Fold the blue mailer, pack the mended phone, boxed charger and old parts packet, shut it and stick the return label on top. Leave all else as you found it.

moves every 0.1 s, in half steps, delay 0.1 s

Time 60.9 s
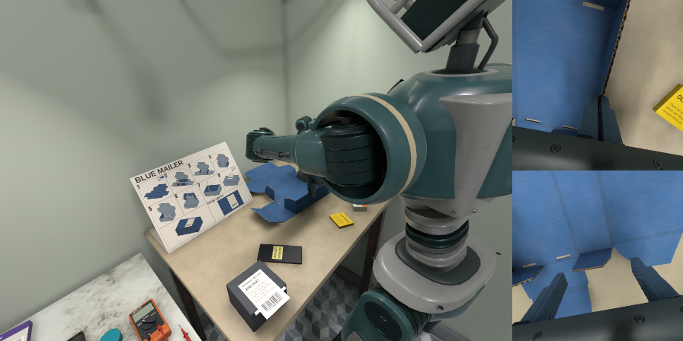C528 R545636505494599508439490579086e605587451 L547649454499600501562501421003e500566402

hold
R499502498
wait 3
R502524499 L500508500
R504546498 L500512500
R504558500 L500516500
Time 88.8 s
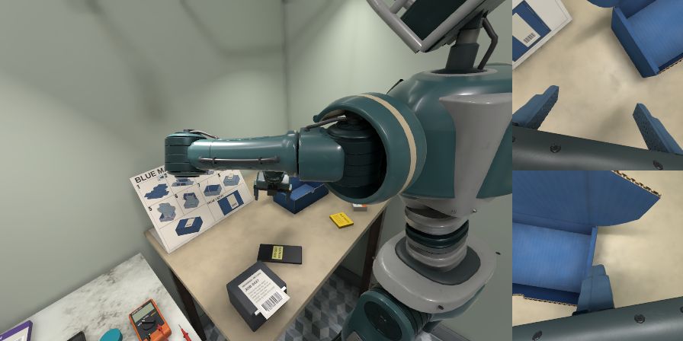C528 R563631488472591531552487585000e625617422 L504631427491593536598515488101e463549357

R511498508506462484500e518490527 L497500448484564508500e494470465
R512498505504462485500 L494500447485562510500e493480463
R512498507504462485500e522488532 L494498447485562510500e495496458
R512500507505464487500 L494498447485564510500
R512500507504464485500 L493500445486564509500e498506459
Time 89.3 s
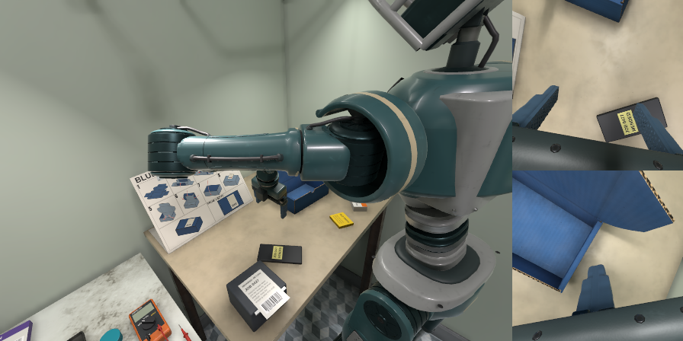C528 R567630490476593526512476596000e630614430 L503630411502597523568516429101e461544346

R511496508504462485500 L493498445486564509500e499506461
R512498505506462486500 L493500445484564508500
R512498507506464486500 L493498448485564510500e499504470
R513498509504464485500 L492496446485564510500e500508469
R511498508504462485500 L491498444485564510500e501500475
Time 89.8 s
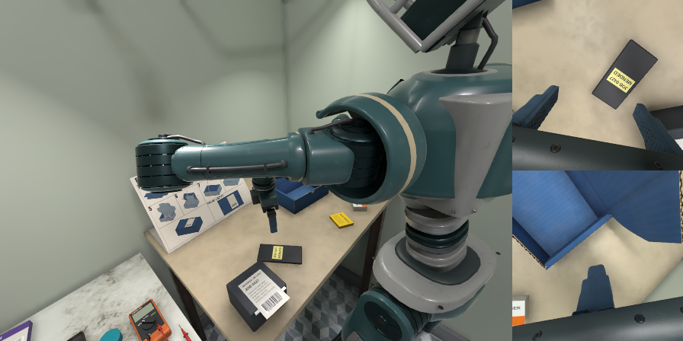C528 R570629492481595523475472593000e635611437 L501629397503600508514508401101e461545336

R510498506505468487500 L492498455488554508500
R506498504504484494500 L498498477493528503500
L499500494
hold
L498502501500500500500
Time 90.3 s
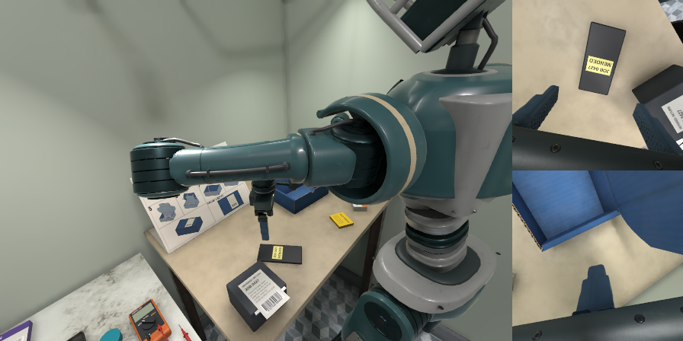C528 R572629493484596522457473586000e637608441 L500629389500600500483500401101e461544332

hold
L500500500
hold
hold
R502498499
R501498497 L501500497
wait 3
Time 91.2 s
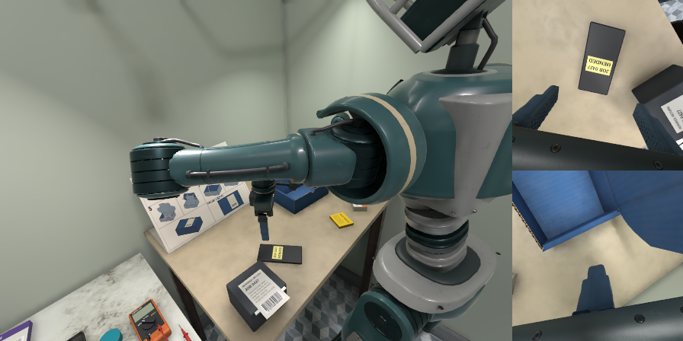C528 R572628492483596522457473586000e637608441 L500629389500600500483500401101e461545331

L512536501500500500497e497518521
Re502500499 L524572499e499540538
L530588499
L530584499
L521572498
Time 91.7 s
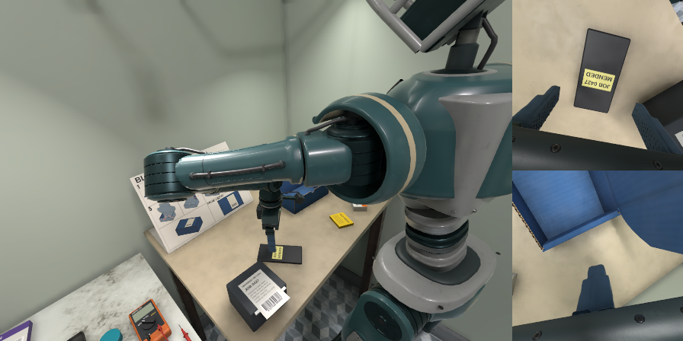C528 R572628492483596522457473586000e637608441 L505644389500600500483500401098e461551338

L511562499
L504554500
L503546501
L500528500
hold
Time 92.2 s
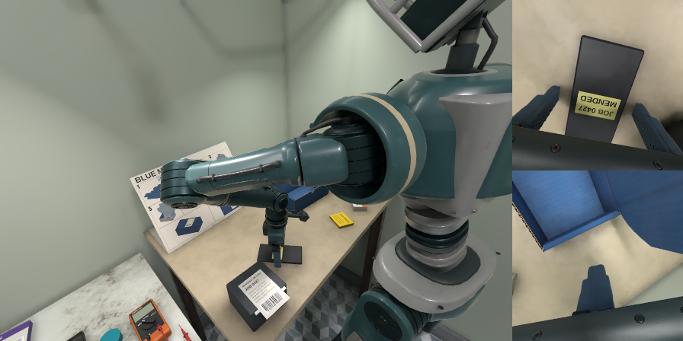C528 R572628492484596522457473586000e637608441 L507659388500600500483500401098e462560346

hold
hold
L500500500500498500460
L500500500500498500460
L500500500500500500460
L500500500500500500460
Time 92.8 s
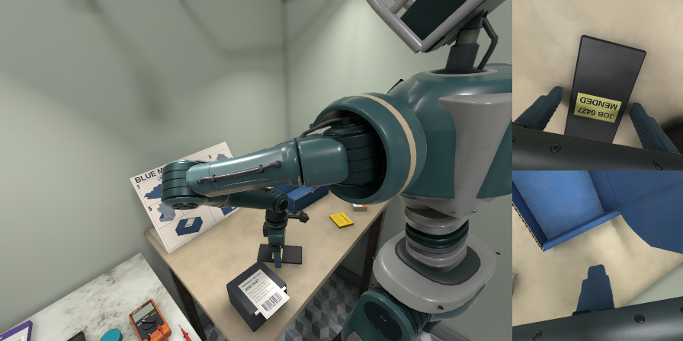C528 R572628492483596522457473586000e637608441 L507659388500600500484500401087e462561346

L500500500500500500460
L500500500500500500490
L500476500500500500490
L500434500500500500490
L503406510501498502500
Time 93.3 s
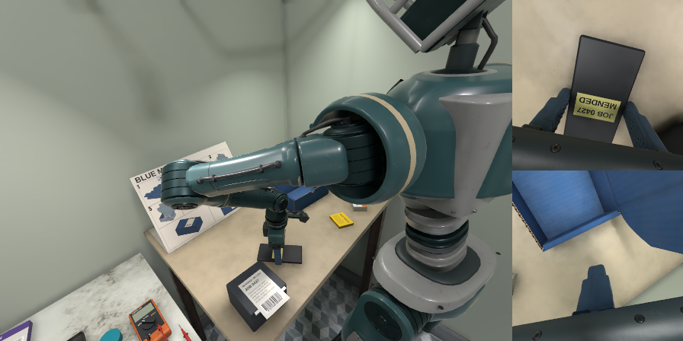C528 R572628492483596522457473586000e637608441 L507659388500600500484500401072e462560346

L508404521501494502500e496456495
L517424545503488501500e498464528
L529454573505480502500
L533480591508476503500
L536492598510474502500
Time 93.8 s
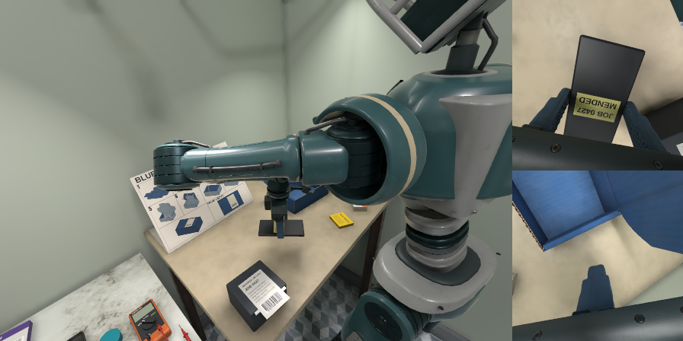C528 R572628492484596522457473586000e637608441 L511637398499600503493503400071e462551349

L536496598509472500500
L536498598510472502500
L535498599510474502500
L535496599510474502500
L536496596510474502500
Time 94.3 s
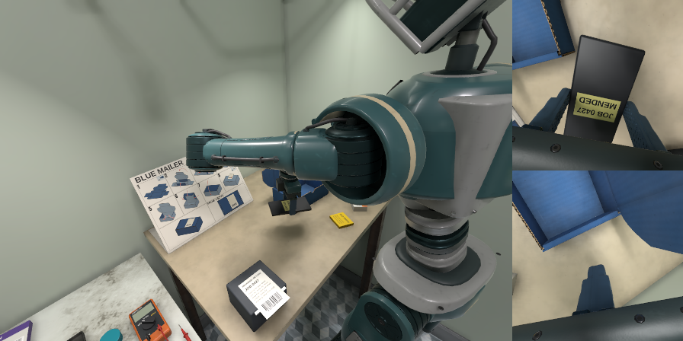C528 R572628492484596522457473586000e637608441 L520636422496599509516510402071e470555373

L536498596510474502500e553510572
L534498597510472502500e555506567
L534498597510472502500
L534498597511474504500
L533496595511474504500
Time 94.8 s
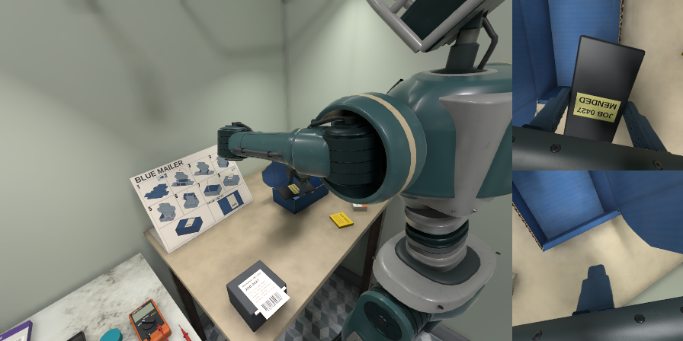C528 R572628492484596522457473586000e637608441 L531636451490598516543519412071e485558392

L530506585506476499500
L524528564497482495500
L514548538491490491500
L507564514484496486500
L502570499481498485500
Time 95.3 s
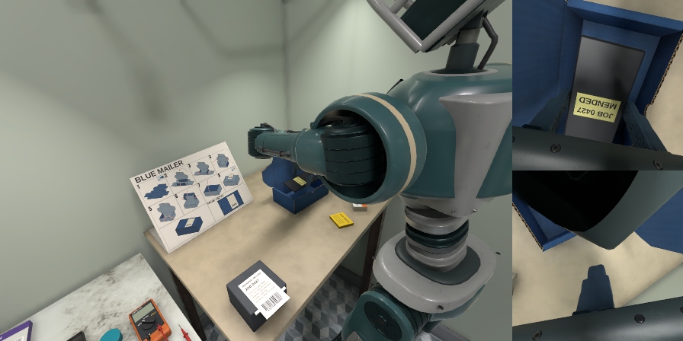C528 R572628492484596522457473586000e637608441 L538641470489598514559518421071e503565404

L502568495481500485500
L503556496486502489500
L502540499
L500524500500500500500
L499510498
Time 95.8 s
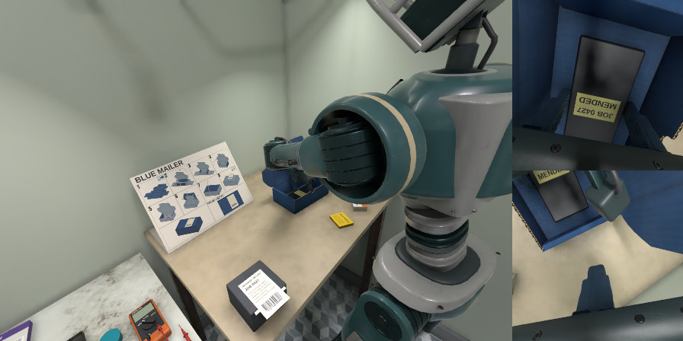C528 R572628492484596522457473586000e637608441 L539657470500600500560500420071e513575405

hold
hold
L498498501
L498498501500500500510
hold
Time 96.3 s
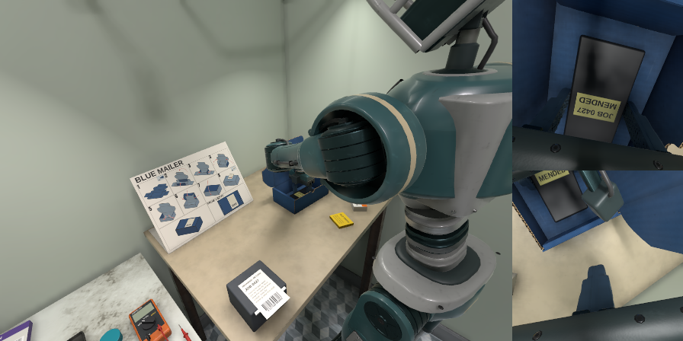C528 R572628492483596522457473586000e637608441 L539659470500600500560500420071e513576405

L500500500
hold
L500480500504500503500e484480503
L498440501508500507500
L495412503514500511500
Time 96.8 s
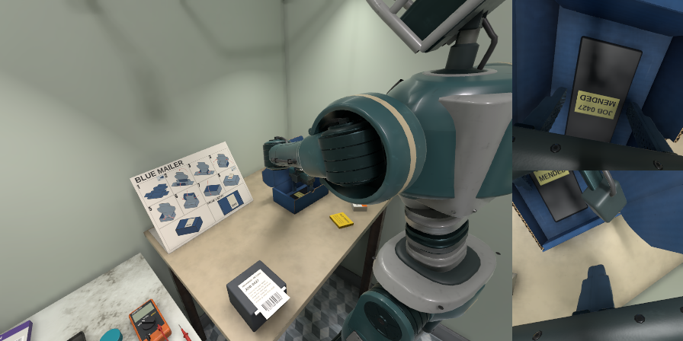C528 R572628492483596522457473586000e637608441 L539655470498600502560503420081e512574405

L495408504521500516500
L510422497523494515500
L535444481518484509500
L561466466513474498500
L580488454506466490500e512498507
